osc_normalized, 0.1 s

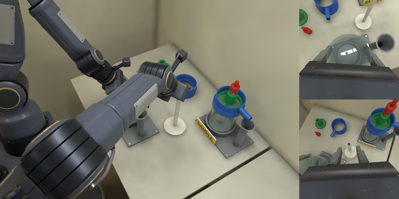R 576 111 257, 46 41 -79, 67 -75 0, 41. L 436 219 139, 53 -6 -85, -12 -99 -1, 98. Base. Camera 363 -383 869, 15 61 -78, 97 -23 1

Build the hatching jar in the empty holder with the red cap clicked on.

[0.000, 0.000, 0.000, 0.000, 0.000, 0.000, 0.26, 0.003, 0.000, -0.014, 0.000, 0.000, 0.000, -0.64, 0.000, 0.000, 0.000]
